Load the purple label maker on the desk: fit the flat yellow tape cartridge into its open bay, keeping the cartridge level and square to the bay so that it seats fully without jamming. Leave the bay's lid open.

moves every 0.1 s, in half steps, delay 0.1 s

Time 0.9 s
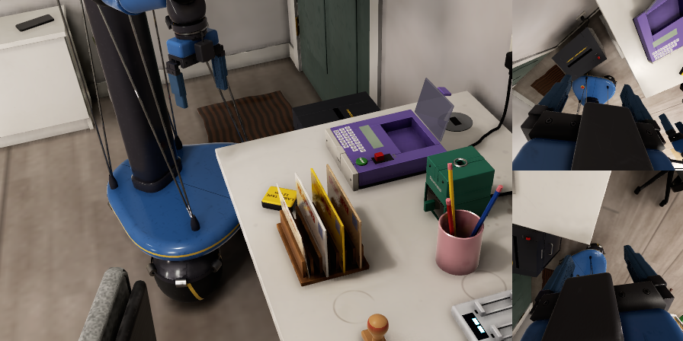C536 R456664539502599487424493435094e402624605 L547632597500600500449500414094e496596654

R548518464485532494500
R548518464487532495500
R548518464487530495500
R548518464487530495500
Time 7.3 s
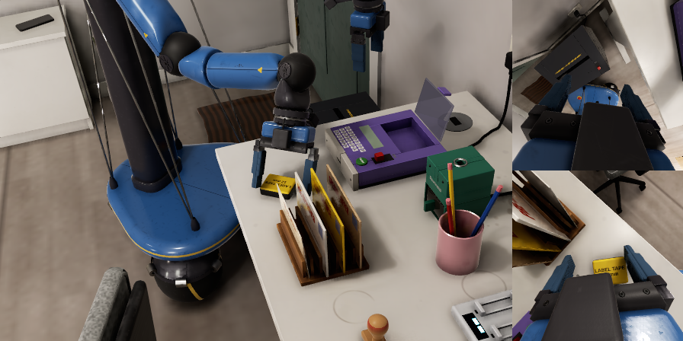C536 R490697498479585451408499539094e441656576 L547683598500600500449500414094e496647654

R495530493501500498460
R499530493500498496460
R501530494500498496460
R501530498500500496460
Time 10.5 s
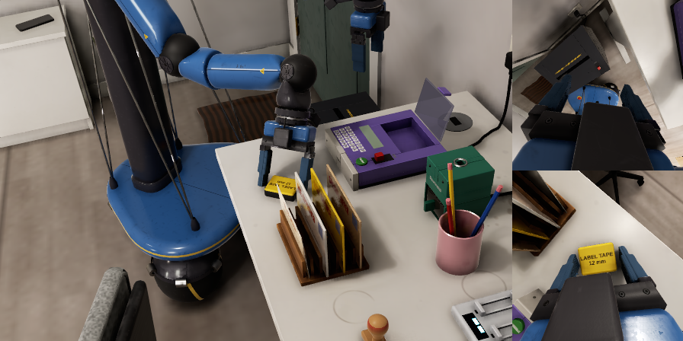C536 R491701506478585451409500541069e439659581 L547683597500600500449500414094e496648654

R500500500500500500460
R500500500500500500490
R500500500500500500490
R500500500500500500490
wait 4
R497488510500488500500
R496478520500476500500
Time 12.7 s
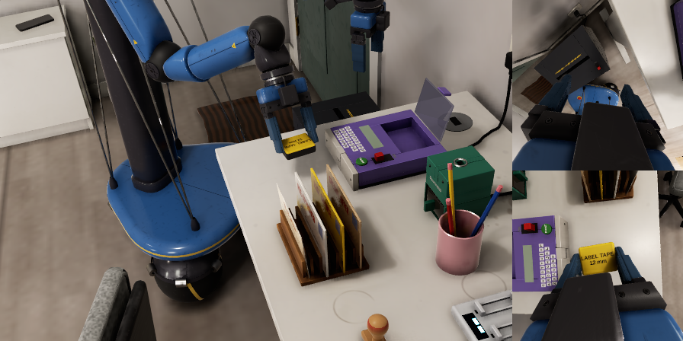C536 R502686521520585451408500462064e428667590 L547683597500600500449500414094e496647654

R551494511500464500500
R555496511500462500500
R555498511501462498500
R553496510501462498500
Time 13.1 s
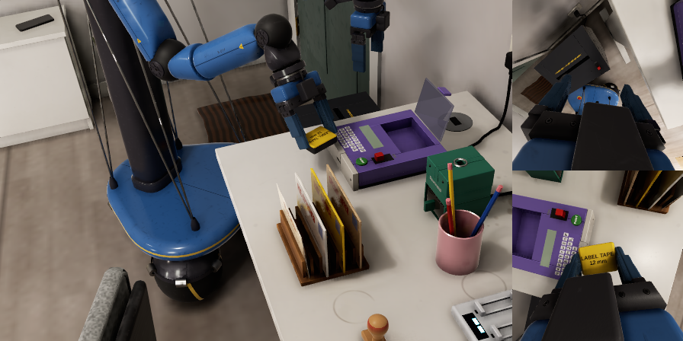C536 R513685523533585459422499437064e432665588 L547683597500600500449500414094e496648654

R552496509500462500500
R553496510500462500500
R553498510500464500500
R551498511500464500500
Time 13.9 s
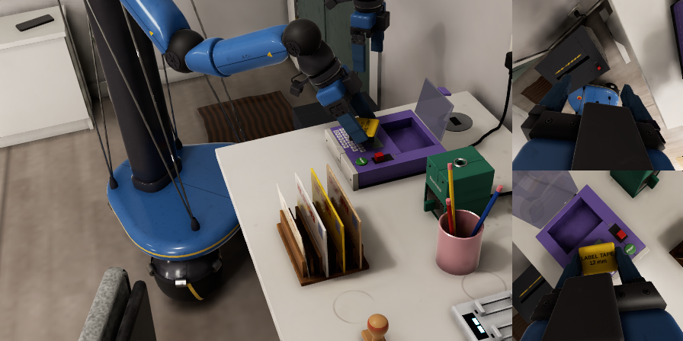C536 R538684528550585485471500404064e444656580 L547683597500600500449500414094e496648654

R550496513500464500500
R548496512501464498500
R548496512501462498500
R546496511498464499500
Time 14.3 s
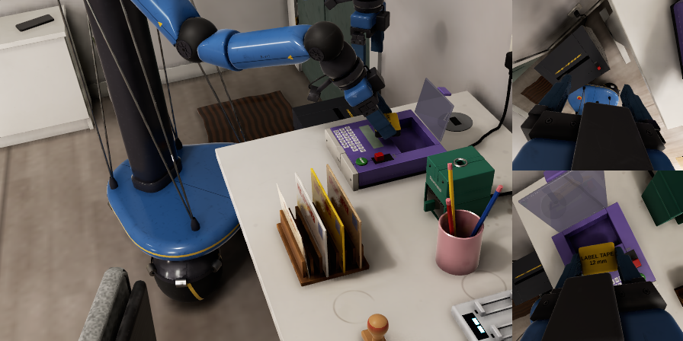C536 R549684530553585500499500400064e452647574 L547683597500600500449500414094e496648654

R540496510498470499500
R530496507500478500500
R516496504500488500500
hold
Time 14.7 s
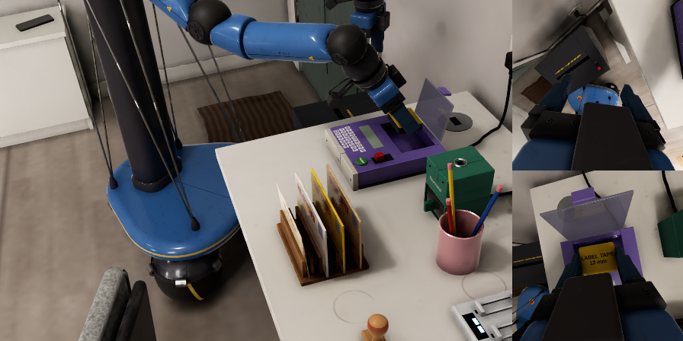C536 R558684532552585512523500403064e461634569 L547683597500600500449500414094e496648654

hold
hold
hold
R498518499
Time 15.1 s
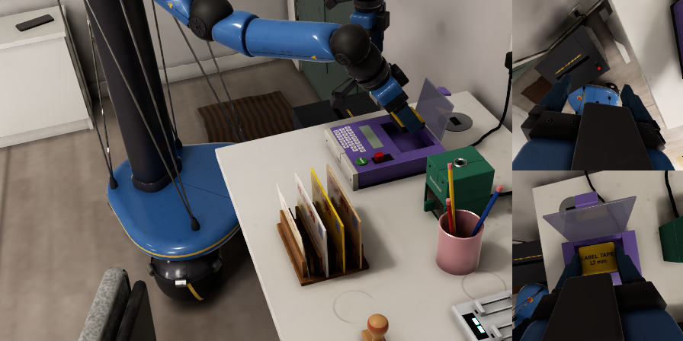C536 R559683532552585513524500403064e462633569 L547683597500600500449500414094e496648654

R496534498
R496538498
R498534499
R500530500
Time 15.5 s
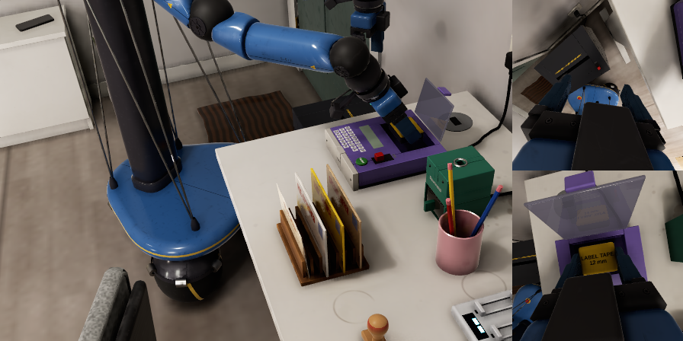C536 R558691532551585513524500403064e462633568 L547683597500600500449500414094e496648654

R499526502
R499518502
R500510500
R500504500
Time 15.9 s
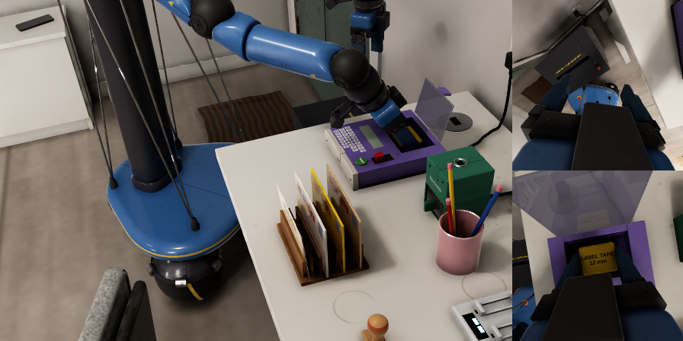C536 R558696532552585513524500403064e462631568 L547683597500600500449500414094e496648654

hold
hold
R500502500499500502513
hold
R500502500500500500500
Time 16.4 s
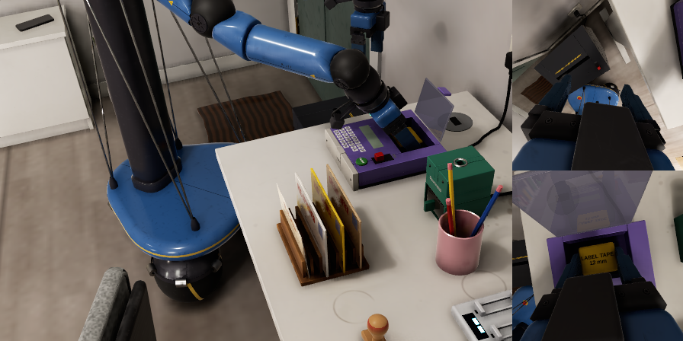C536 R558696532551585513524500403064e463631568 L547683597500600500449500414094e496647654

hold
hold
hold
R499486502
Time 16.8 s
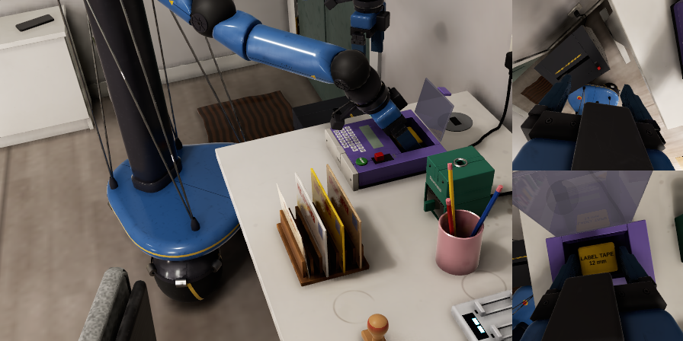C536 R559697532551585513524500403077e463630568 L547683597500600500449500414094e496648654

R499464502
R498448499500500500503
R494440499
R486430497500500500512
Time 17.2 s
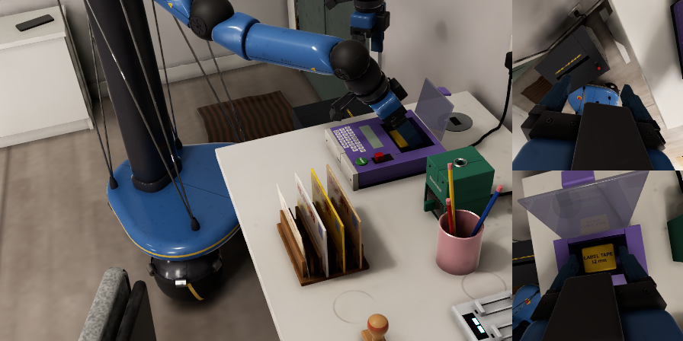C536 R558690532551585513524500403077e461633568 L547683597500600500449500414094e496648654

R478422495
R476428494500500500517
R480444494
R488466496
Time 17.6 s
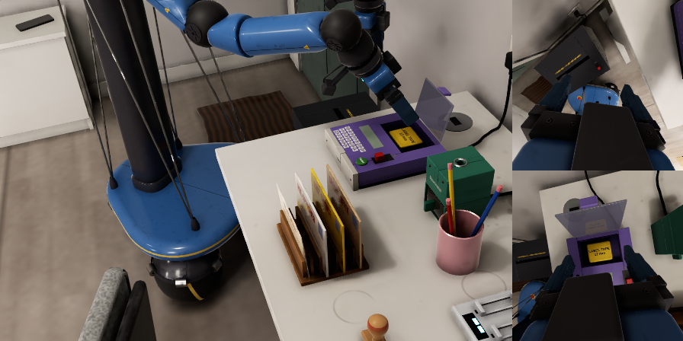C536 R554674531552585512524500403094e459636569 L547683597500600500449500414094e496647654

R496486500
hold
hold
hold
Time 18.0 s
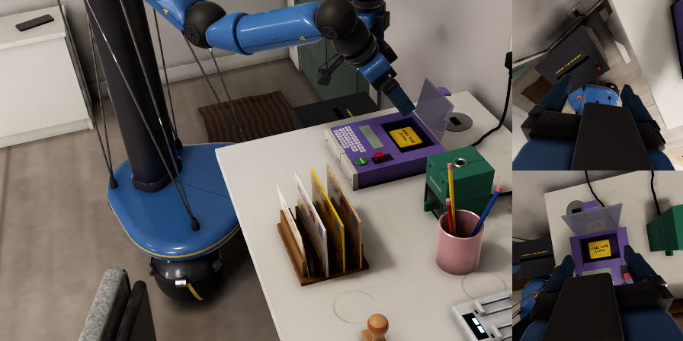C536 R553669531551585513524500403094e458637568 L547683597500600500449500414094e496648654

hold
hold
hold
hold
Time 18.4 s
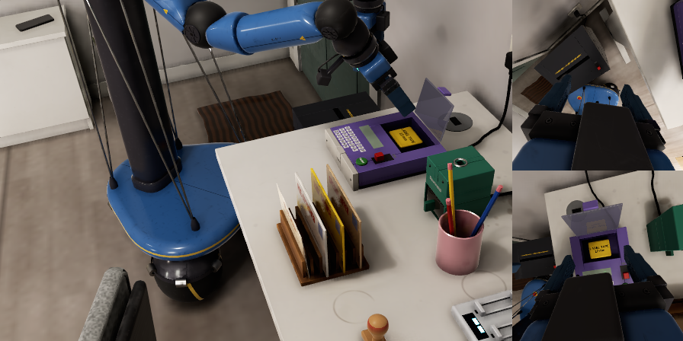C536 R553669531551585513524500403094e458637568 L547683597500600500449500414094e496648654

hold
hold
hold
hold
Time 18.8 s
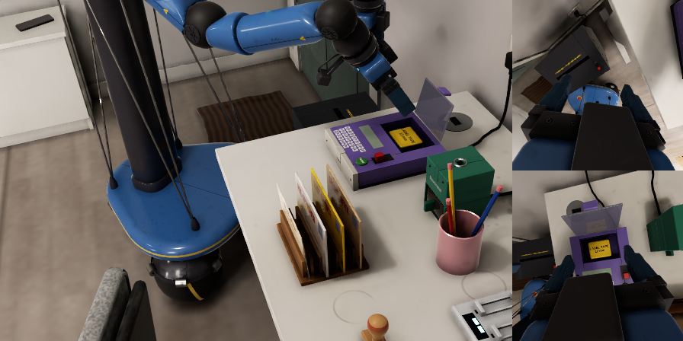C536 R553669531551585513524500403094e458637568 L547683597500600500449500414094e496648654

done
